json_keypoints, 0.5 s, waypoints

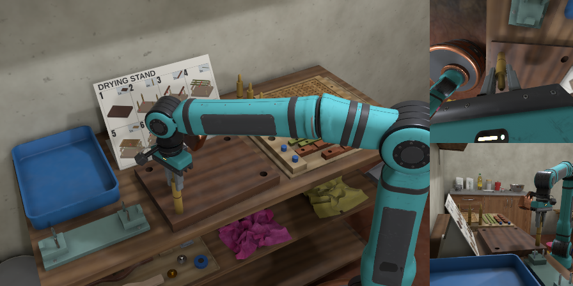R 488 384 154, 0 0 -100, 95 32 0, 22. Base. Camera -347 675 975, 70 -35 -62, -48 -88 -4
{"arm": {"points": [487.2, 384.5, 273.6, 467.6, 377.2, 153.5, 507.7, 390.9, 153.6]}, "base": [0.0, 0.0, 0.000]}

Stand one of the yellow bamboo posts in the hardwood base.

{"arm": {"points": [487.4, 383.9, 261.6, 477.6, 380.5, 141.5, 497.7, 387.6, 141.6]}, "base": [-0.6, 0.0, 0.000]}
